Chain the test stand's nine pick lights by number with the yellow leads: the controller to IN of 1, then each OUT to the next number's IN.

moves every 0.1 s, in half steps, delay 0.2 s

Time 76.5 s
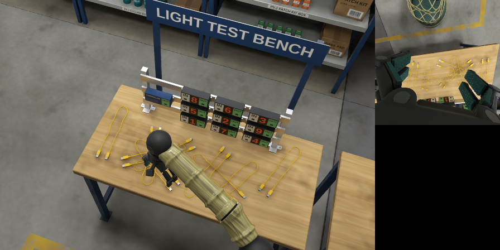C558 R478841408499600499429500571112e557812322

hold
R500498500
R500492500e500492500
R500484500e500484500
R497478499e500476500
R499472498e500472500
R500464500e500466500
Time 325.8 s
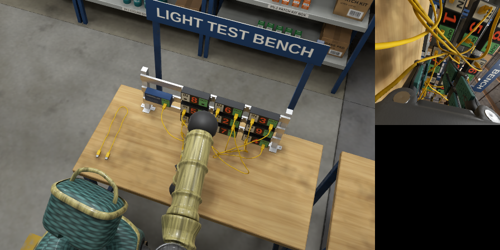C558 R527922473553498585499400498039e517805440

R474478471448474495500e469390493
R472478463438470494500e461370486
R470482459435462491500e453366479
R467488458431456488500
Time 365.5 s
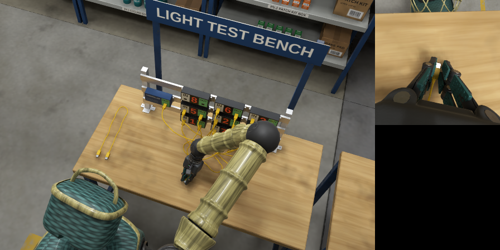C558 R508938445478595476426500567016e567781413

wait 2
R497472499498506501500e513490486
R496448497496516505500
R491454496493536513500
R486474491490556519500
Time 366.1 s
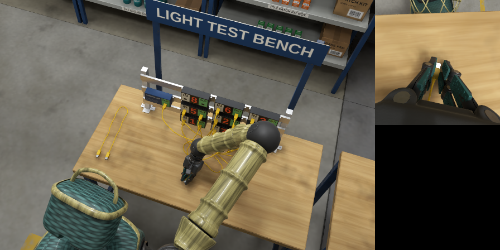C558 R508934445477594477429500570016e570778410

R486484494488570524500e575532436
R484486495488576529500e585542425
R483486493493578531500e587546415
R483488493498580530500
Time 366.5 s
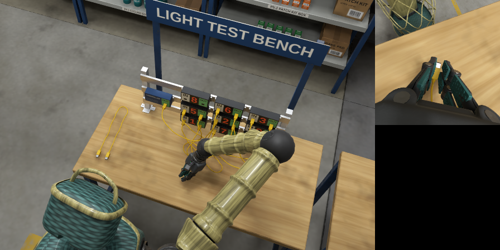C558 R504928444455588485466499594016e584783397

R483494493502580530500
R485496497507578530500
R487500496511578530500
R488502495514576527500e560606402
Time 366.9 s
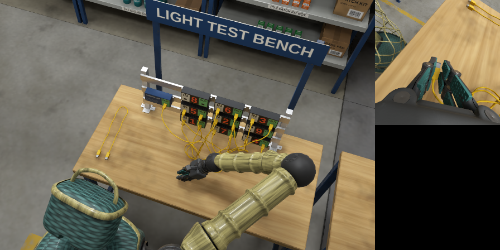C558 R501926443437576517525498597016e600794379

R492504493516572523500e536594430
R491506496519568519500e513574473
R487506497520564517500e496574502
R487510496521562514500e484584522
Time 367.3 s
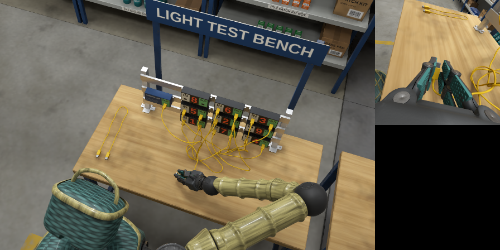C558 R498927442446561558572499569016e608813366

R489514492522562511500
R492514493522562509500
R492518493523560506500
R492526506523546506500
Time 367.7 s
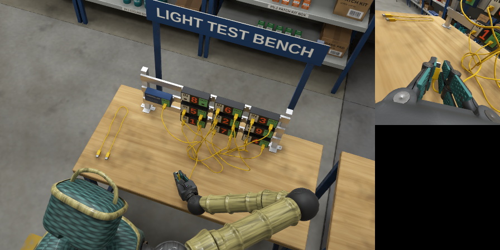C558 R496929441475546585596499529016e603832373

R493534526520526503500
R496534536512512501500
R497528533504504500500
R497518524
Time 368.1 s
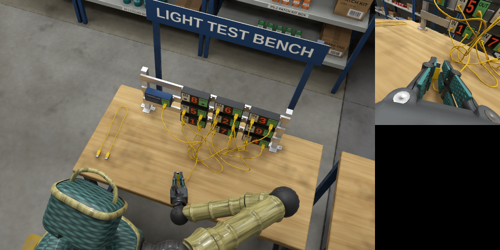C558 R495935445499532595600500501016e593847381

R497512515
R497510506
R498508501
hold
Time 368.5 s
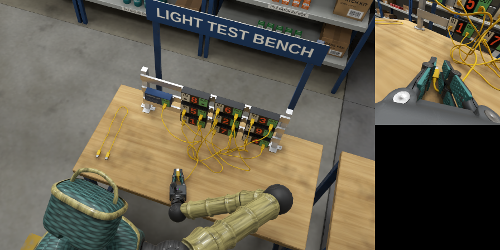C558 R495939450500531595600500500016e591849384

hold
hold
R499504498498500501490
hold
hold
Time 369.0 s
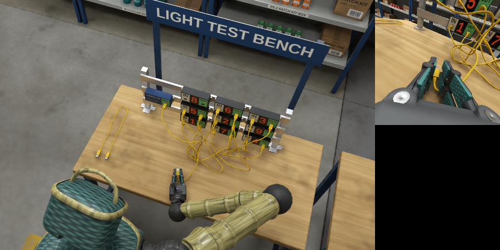C558 R495939450500531595600500500016e591849384

hold
hold
hold
R500492500
R498468501
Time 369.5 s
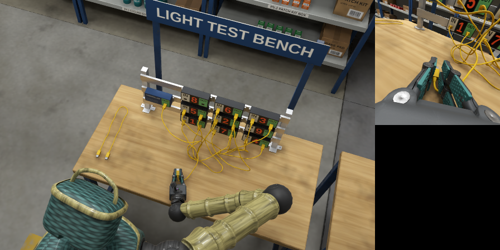C558 R495939450500531595600500500015e591849384

R498438510500502500500
R498420526502506499500
R500408543502510499500
R499400555500512500500
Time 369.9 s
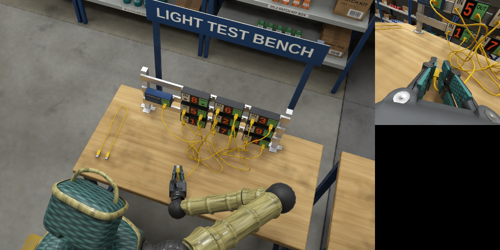C558 R495928453502531595600500498015e593843383

R497396560500514500500
R498396562500514500500
R497398564502516499500
R497400569502516499500
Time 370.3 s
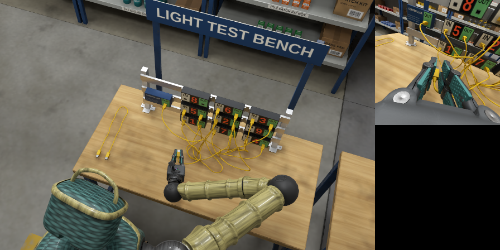C558 R495905466511532594599500488015e593831388

R497406573500516500500
R497410578500518500500
R497416578502520499500
R497428576502518499500
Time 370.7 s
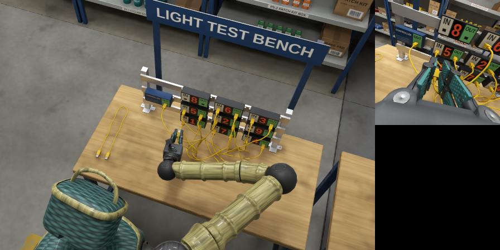C558 R495884482523531592597500476015e588821396

R502442573500514500500
R508460568500510500500
R512476559503506501500
R513492547
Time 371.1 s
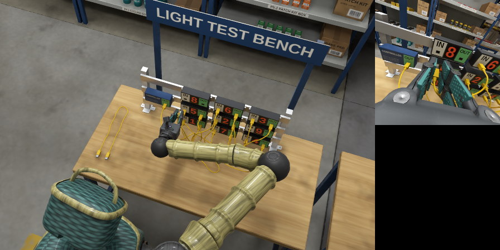C558 R495872497533531589594500466015e583816403

R511498535500500500500e500506500
R507498521e498504501
R504500512
R501500506
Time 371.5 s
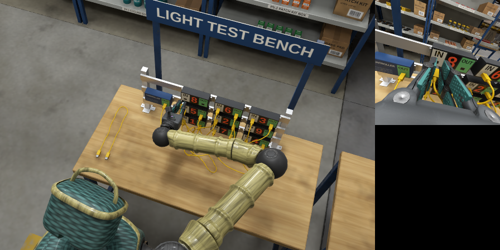C558 R498870507535530589593500464015e581815405

hold
hold
hold
hold
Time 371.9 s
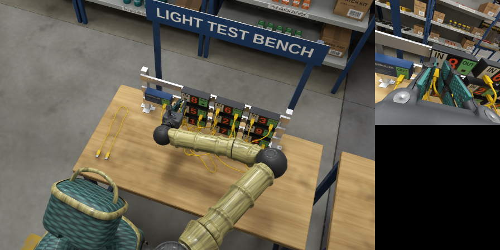C558 R498871508534530589593500464015e581815405

hold
hold
R499500503
R501500506
R503500510
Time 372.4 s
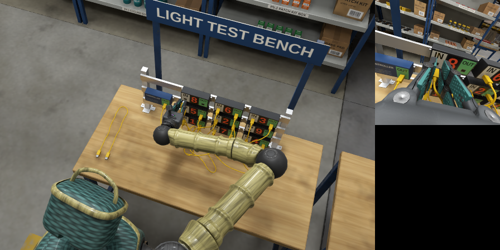C558 R498871508534530589593500464015e581815405

R503500510498500501500
R501502511
R501500511
R503500510
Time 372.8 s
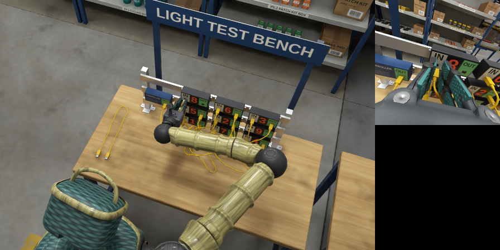C558 R499871511534531589593500464015e580815405

R503500510
R503500510
R503500510
R503498510
